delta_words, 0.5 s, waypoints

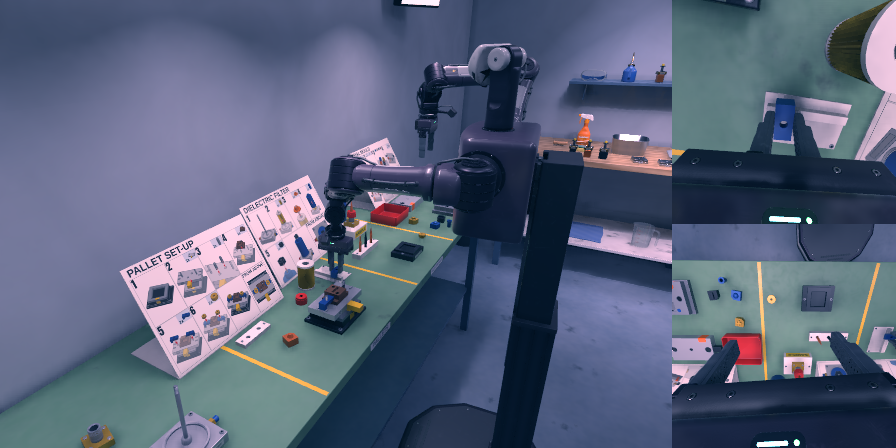R 331 387 1593, 0 100 0, -43 0 -90, 110. L -11 722 1304, 0 100 0, -89 0 45, 21. Base. Camera 766, -1 39 92, 100 2 0

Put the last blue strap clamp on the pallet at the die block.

R right 0 L right 4 up 75 near 25 cw 28 close 12 B500500500
